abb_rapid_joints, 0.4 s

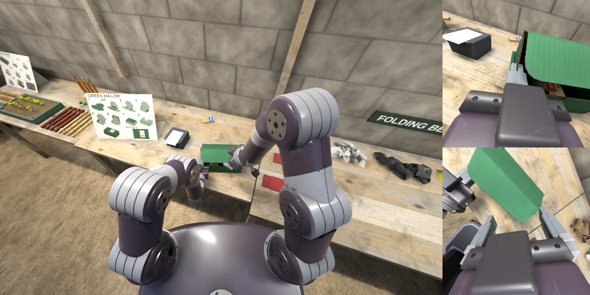R joints -20 22 8 134 3 -21 -38, 449 -55 1036, 57 18 -80, 70 -61 36, 94. L joints -18 35 84 62 16 -82 1, 514 109 921, 99 -3 -15, -3 -100 1, 2. Torso joints 778. Base. Head 0 51. Camera 16 0 1647, 62 0 -78, 0 -100 0
T_ROB_R: MoveAbsJ [-19.5,22.5,8.1,133.7,2.9,-20.8,-38.2], vmax, fine, tool0;
T_ROB_R: g_MoveTo 93.7;
T_ROB_L: MoveAbsJ [-17.5,34.7,83.9,61.9,15.9,-82.2,0.7], vmax, fine, tool0;
T_ROB_L: g_MoveTo 1.7;
Set_torso [777.7];
Set_base [0.0,0.0,0.0];
Set_head [0.1,51.5];

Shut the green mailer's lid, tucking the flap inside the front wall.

T_ROB_R: MoveAbsJ [-19.1,39.3,-0.4,107.9,0.5,18.6,-48.8], vmax, fine, tool0;
T_ROB_L: MoveAbsJ [-17.5,34.1,83.8,62.7,15.6,-81.0,0.6], vmax, fine, tool0;
T_ROB_L: g_MoveTo 0.3;
Set_base [0.1,0.2,0.0];
Set_head [-0.1,51.5];
